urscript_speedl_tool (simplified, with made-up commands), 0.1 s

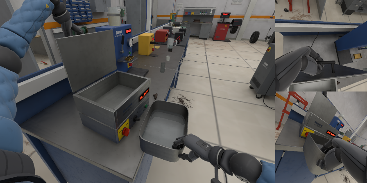R 169 491 310, -34 90 27, -44 -41 80, 11, tips 17 33 123, 25 64 124, 6 58 125, -13 56 121. L -257 129 689, 72 57 39, 68 -70 -24, 0, tips 19 -52 119, 25 -58 125, 6 -45 121, -13 -54 120. Head 36 32. Camera 565, 0 53 84, 100 0 0

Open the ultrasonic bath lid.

right: speedl(in_tool([0.000, 0.000, 0.000, 0.00, 0.00, 0.00]), a=5)
right: rq_move(255)
right: set_thumb([0.000, 0.000, 0.000])
right: set_index([0.000, 0.000, 0.000])
right: set_middle([0.000, 0.000, 0.000])
right: set_ring([0.000, 0.000, 0.000])
left: speedl(in_tool([-0.003, -0.014, 0.022, 0.00, 0.00, 0.00]), a=5)
left: rq_move(255)
left: set_thumb([-0.021, 0.086, 0.059])
left: set_index([0.010, -0.094, 0.058])
left: set_middle([0.000, -0.028, 0.017])
left: set_ring([0.000, 0.000, 0.000])
set_head([0.00, 0.00])
